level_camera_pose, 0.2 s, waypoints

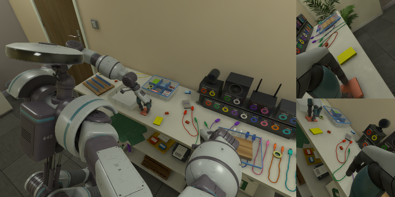R 239 779 510, 1 100 0, 10 0 100, 46, tips 21 13 153, 21 103 154, 8 55 93. L -66 915 943, 1 100 0, -86 1 51, 12, tips 21 -35 154, 23 -80 155, 9 -55 83. Base. Camera 943, -3 65 76, 100 5 0
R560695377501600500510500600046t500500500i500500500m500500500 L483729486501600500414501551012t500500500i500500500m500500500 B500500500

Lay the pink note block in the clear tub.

Rt500499500 L483728486501600500414501551000t501490498i502512497m500500498
